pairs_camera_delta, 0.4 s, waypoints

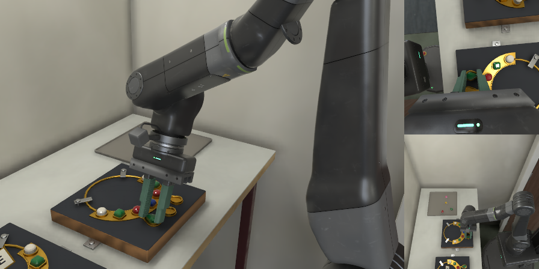R -93 146 715, -22 97 9, -88 -24 41, 24. Base. Camera 1286, 5 -91 -42

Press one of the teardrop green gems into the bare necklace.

position x=+0 y=+0 z=+0 rotation rx=+0.5 ry=+0.1 rz=-0.2 grip=-24 | base forward=+0 left=+0 turn_left=+0.0
